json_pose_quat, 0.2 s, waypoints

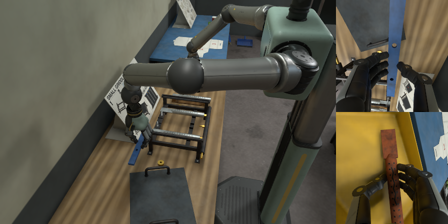R 509 -625 30, 16 -63 -76, -27 -77 57, 21, tips 0 -18 143, 23 19 146, 0 20 147, -23 16 146. L 578 271 180, -7 0 -100, 100 -1 -7, 17, tips 0 20 144, 23 -15 146, 0 -15 146, -23 -14 146. Base. Camera 286 985 933, 18 -76 -62, -97 -23 -1
{"right": {"position": [0.509, -0.625, 0.030], "rotation": [0.322, 0.933, -0.105, 0.121], "gripper": 0.021, "thumb": [0.000, -0.018, 0.143], "index": [0.023, 0.019, 0.146], "middle": [0.000, 0.020, 0.147], "ring": [-0.023, 0.016, 0.146]}, "left": {"position": [0.578, 0.271, 0.180], "rotation": [0.026, -0.709, -0.704, 0.024], "gripper": 0.017, "thumb": [0.000, 0.020, 0.144], "index": [0.023, -0.015, 0.146], "middle": [0.000, -0.015, 0.146], "ring": [-0.023, -0.014, 0.146]}, "base": [0.000, 0.000, 0.000]}

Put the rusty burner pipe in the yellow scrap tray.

{"right": {"position": [0.509, -0.625, 0.029], "rotation": [0.321, 0.934, -0.104, 0.120], "gripper": 0.022}, "left": {"position": [0.578, 0.270, 0.181], "gripper": 0.003, "thumb": [0.000, -0.017, 0.123], "index": [0.023, 0.011, 0.132], "middle": [0.000, 0.002, 0.139], "ring": [-0.023, 0.012, 0.132]}}
